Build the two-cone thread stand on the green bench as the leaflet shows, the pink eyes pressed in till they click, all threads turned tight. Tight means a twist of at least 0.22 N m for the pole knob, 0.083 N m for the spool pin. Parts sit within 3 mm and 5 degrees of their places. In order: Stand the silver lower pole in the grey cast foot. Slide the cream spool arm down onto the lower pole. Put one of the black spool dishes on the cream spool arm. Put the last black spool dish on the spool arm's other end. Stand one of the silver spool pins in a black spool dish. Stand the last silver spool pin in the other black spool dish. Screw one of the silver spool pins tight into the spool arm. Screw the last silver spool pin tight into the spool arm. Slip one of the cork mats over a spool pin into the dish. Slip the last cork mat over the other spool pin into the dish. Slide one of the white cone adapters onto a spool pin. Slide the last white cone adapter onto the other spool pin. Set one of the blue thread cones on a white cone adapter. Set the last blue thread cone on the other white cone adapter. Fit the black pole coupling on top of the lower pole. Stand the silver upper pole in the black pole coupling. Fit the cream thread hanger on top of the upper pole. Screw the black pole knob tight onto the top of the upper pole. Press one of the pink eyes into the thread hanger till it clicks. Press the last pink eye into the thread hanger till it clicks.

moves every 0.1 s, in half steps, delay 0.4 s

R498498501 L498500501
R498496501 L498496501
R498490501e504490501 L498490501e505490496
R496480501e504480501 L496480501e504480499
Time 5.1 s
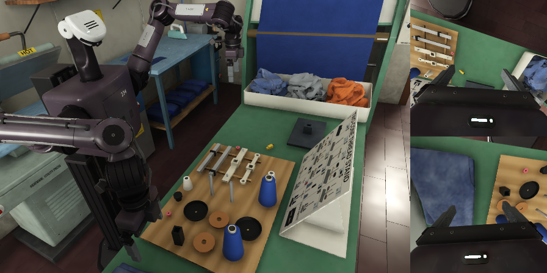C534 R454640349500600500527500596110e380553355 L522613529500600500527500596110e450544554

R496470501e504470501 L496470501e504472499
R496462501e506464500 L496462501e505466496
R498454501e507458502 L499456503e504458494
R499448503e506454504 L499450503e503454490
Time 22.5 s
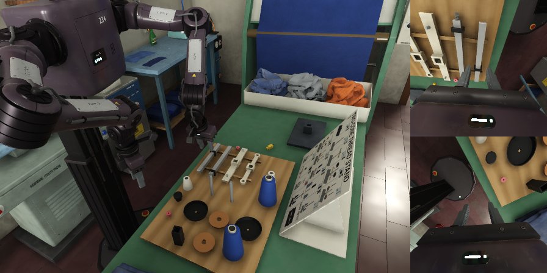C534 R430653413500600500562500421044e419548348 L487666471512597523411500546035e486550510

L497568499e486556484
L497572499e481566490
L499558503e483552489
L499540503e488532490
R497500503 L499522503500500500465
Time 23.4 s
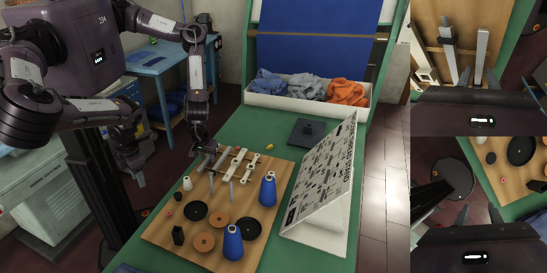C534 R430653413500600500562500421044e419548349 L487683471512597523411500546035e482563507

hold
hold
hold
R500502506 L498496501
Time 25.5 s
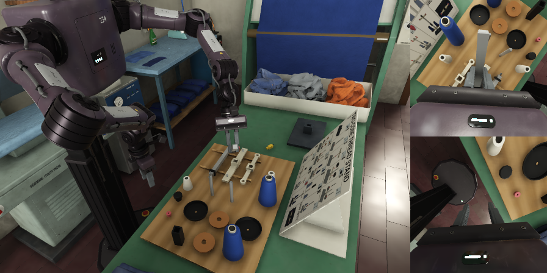C534 R434665425500600500562500421044e431559360 L514649440505588452400501492015e484555537

L492492479460470483500
L493492481461468480500
L491490482465470479500
L491492486470474481500
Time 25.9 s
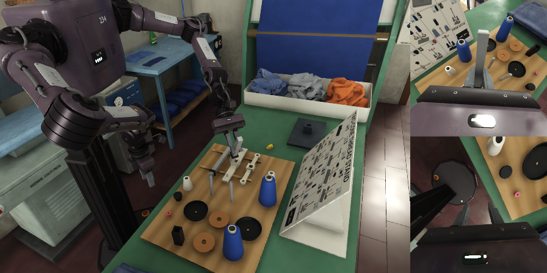C534 R433665425500600500562500421044e431559360 L516645434525567430405501468015e478565548

L492494490477480485500
L494498496486488490500
L495498498492494495500
L496498499
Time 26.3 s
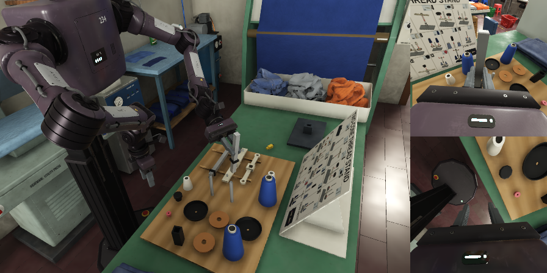C534 R433665425500600500562500421044e431559360 L515643430549540423415501447015e471577549

hold
hold
hold
hold
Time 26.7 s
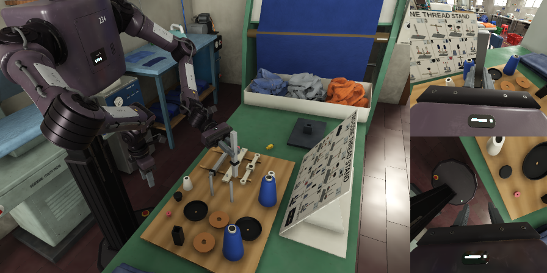C534 R433665425500600500562500421044e431559360 L515642428560526424421501438015e467584545

R497500499 L497498499
hold
L497496499
hold
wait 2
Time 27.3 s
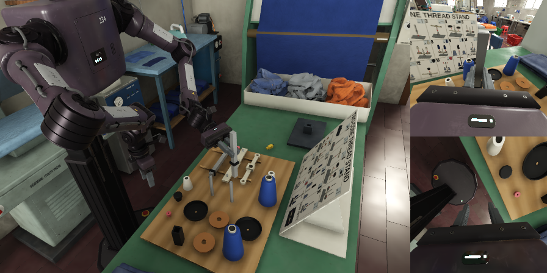C534 R433665425500600500562500421044e431559360 L515642428560526424422501438015e467585545

B504501503
B510504508
B517507514
B524510520
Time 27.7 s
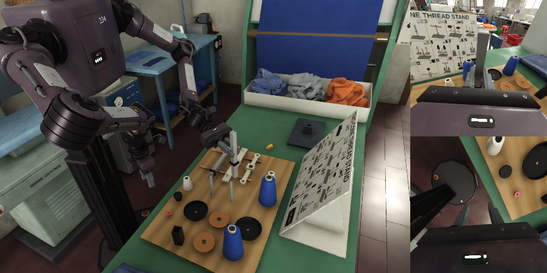C534 R433665425500600500562500421044e431559360 L515642428560526424422501438015e467585545

B531513525
B537516529
B541518533
B544519536
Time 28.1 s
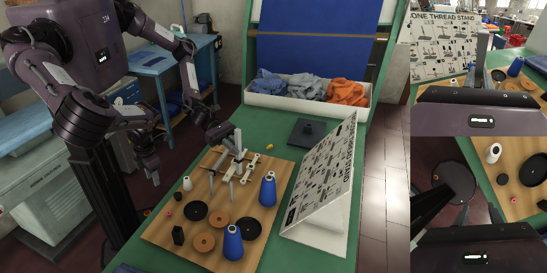C534 R440665427500600500564500423044e437559362 L521642432562526426423501436015e469585547

B546520538
B548521540
B549521541
B549521540
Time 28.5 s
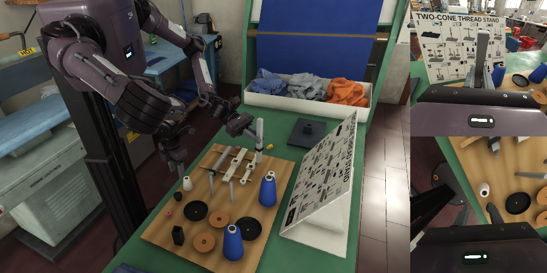C534 R459665434500600500570500429044e464559369 L540642446568526431429501430015e479585557

B547521538
B545519536
B541517534
B536516530
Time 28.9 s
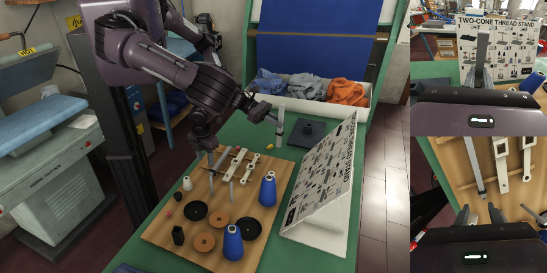C534 R489665449500600500579500439044e498559384 L567642472577526441439501421015e491585572

B531513526
B525510521
L497498497500498500500 B519508515
B512505509
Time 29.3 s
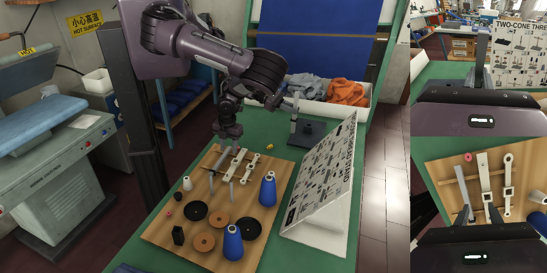C534 R512665465500600500585500448044e529559401 L587642496582526450448500415015e500585587

hold
hold
hold
hold
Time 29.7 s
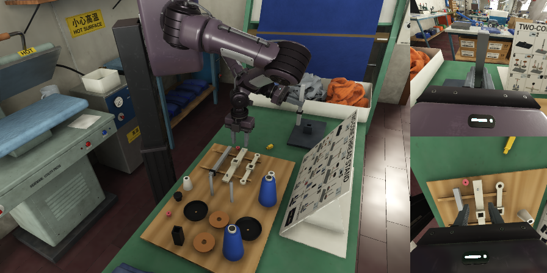C534 R523665474500600500588500453044e545559412 L596642509585526455453500411015e504585597

hold
hold
hold
hold
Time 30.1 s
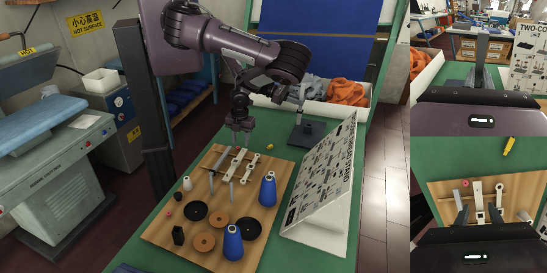C534 R522665474500600500588500453044e547559414 L596642509586526456454500411015e505585597

R496532499500498500500
R498566501
R498572501
R498558501
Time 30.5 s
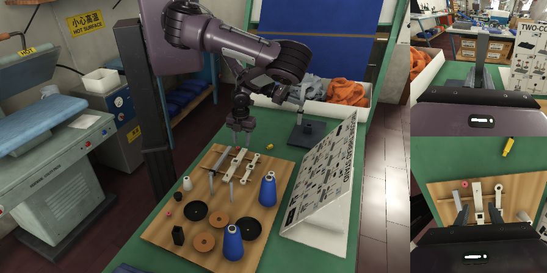C534 R523665474500600500588500453044e547559413 L596642509586526456454500411015e505585597

R498538501
R498522501500500500460
R497508499500500500460
R497500499500500500460
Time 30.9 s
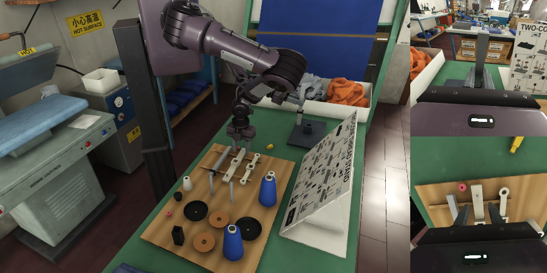C534 R523678474500600500589500454044e546565416 L596642509586526456454500411015e505585597

R499498498500500500461
hold
hold
R498498501 L501498504
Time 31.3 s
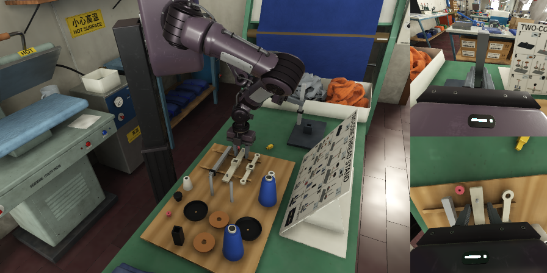C534 R523682474500600499589500454039e545568417 L596642509586526456454500411015e505585597

R498492501 L514498520
R503482501 L529496534
R523464504500512500500 L544496522
R548450508500524500500 L551498499
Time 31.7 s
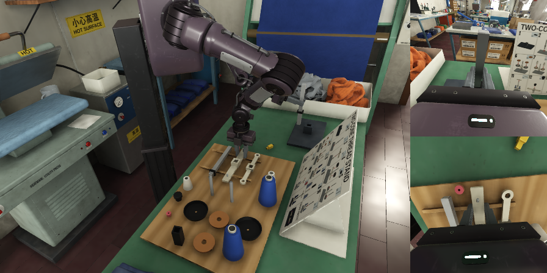C534 R523682474500600499589500454025e545568417 L596642509586526456454500411015e505585597

R578452510500538500500 L540498487
R602460512500548500500 L524496489
R611464513500554500500e512476509 L509496495
R610464515500554500500e514476516 L502498499
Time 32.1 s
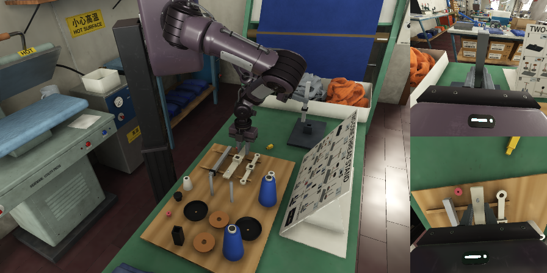C534 R527677475500600500586500448025e545566416 L604642514586526455454500411015e506583598

R611464517499554498500
R611464517497554499500
R610464515500554500500
R612464514499554498500
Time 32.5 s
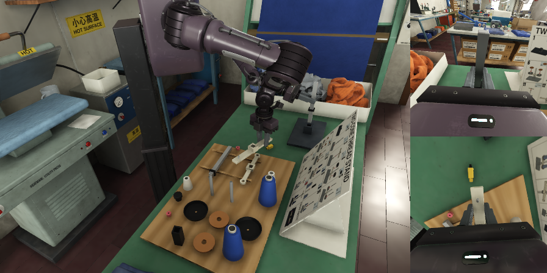C534 R550668478499600500561501421025e547560414 L609642512586526456454500411015e509584594

R611464513499552498500
R605464515500550500500
R590470512500544500500
R570476511499536498500
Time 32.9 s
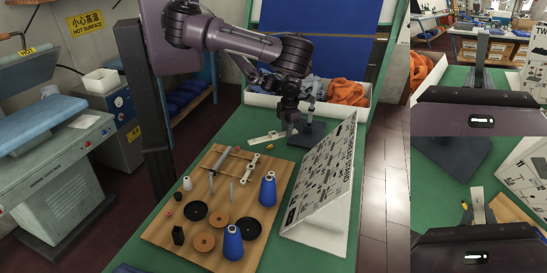C534 R571662481499600500529500404025e550557420 L610642512586526456454500411015e510584594

R544482505499522498500
R522488503499512498500
hold
hold
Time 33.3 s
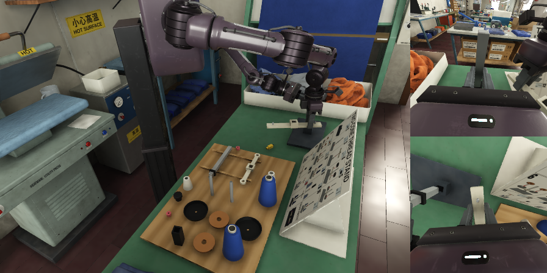C534 R597654484499600500488500401025e553555431 L610642512586526456454500411015e510584594

R497498497
R497498499501500502500
hold
hold
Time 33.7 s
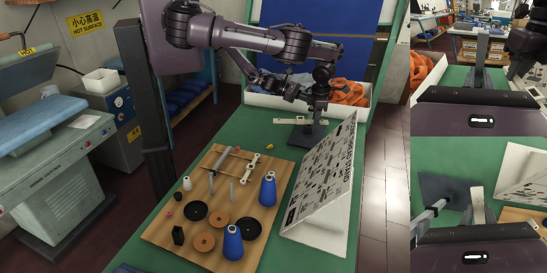C534 R602653485500600499479499402025e554555436 L609642512586526456454500411015e509584594

hold
hold
L498496501
hold
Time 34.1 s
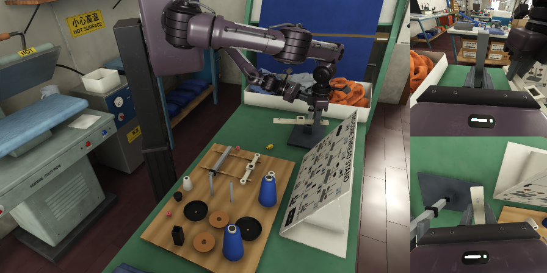C534 R602653485499600500479500402025e554555436 L610642512586526456454500411015e509584594

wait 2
L495506498
L493516494
L493522494
L494518496
L497510499500498500500
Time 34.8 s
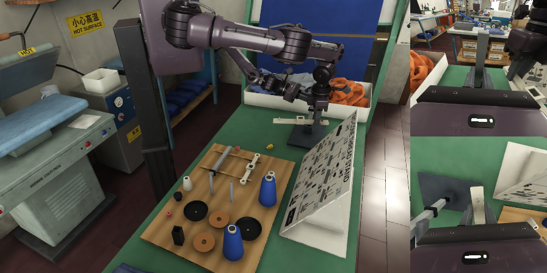C534 R602653485499600500479500402025e554555436 L610642512586526456454500411015e509584594

hold
hold
hold
hold
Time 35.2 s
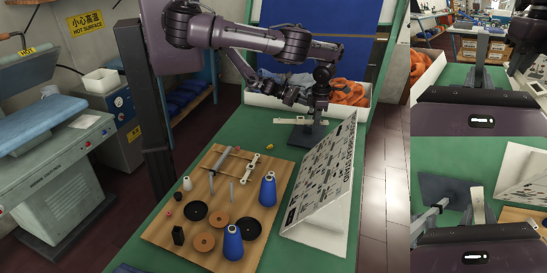C534 R602653485499600500479500402025e554555436 L609647511586526456454500411015e509586591

hold
L499498503
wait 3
L498524501
L498548501
L498542501
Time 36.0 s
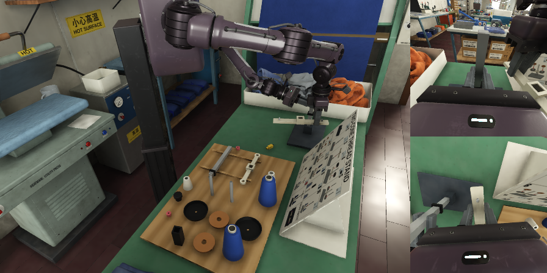C534 R602653485499600500479500402025e554555436 L609647511586526456454500411015e509586591

L498522501
hold
L498500501
hold
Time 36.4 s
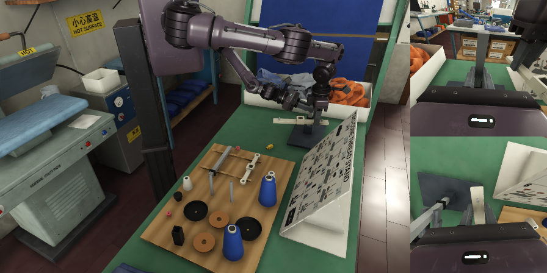C534 R602653485500600500479500402025e554555436 L609654511586526456454500411015e509589588

hold
L498498501500500500517
hold
hold
hold
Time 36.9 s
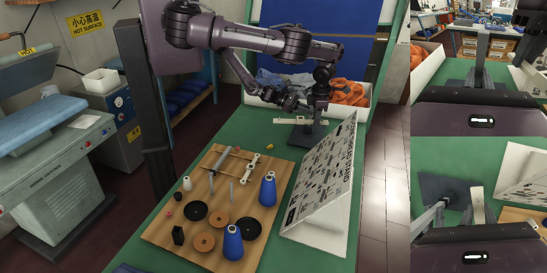C534 R602653485499600500479500402025e554555436 L609656511586526456454500411015e509590586

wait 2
L492496501
L481492507
L462488518503500501500
L438482535504500505500
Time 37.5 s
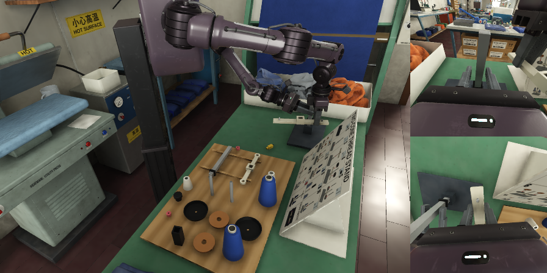C534 R602653485499600500479500402025e554555436 L609656512586526456455500411032e509590586

L430480547507500514500
L434482552515500529500
L441484554521502539500
L443486555523502545500
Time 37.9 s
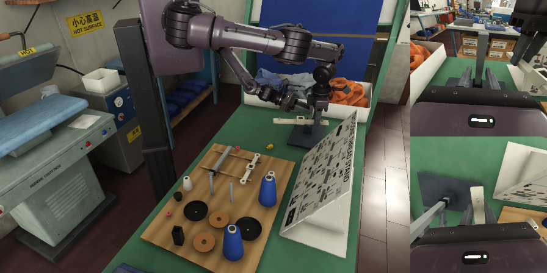C534 R602653485499600500479500402025e554555436 L607655513586527456455500411032e507589590

R493492505500520500500 L443486553523500545500e493430550
R482478520502556499500 L441486554523500545500
R472468529500582500500 L442484556523500545500
R469464533500590500500e502498510 L440484558523500545500
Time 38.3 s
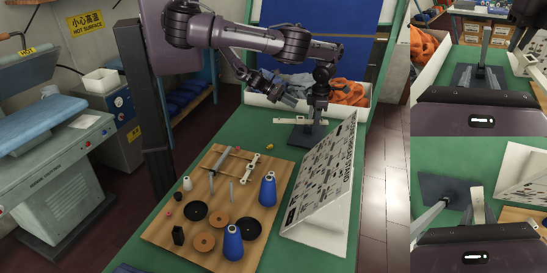C534 R602653485500600500479499402025e554555436 L591651525578547460454500411032e500578607

R470464534500590500500e506484515 L440484558525500546500
R472464534500590500500e510468522 L440482558525500546500
R472464534500590500500e508460523 L440480558524500547500
R474464535500590500500e508456529 L438480559524500547500
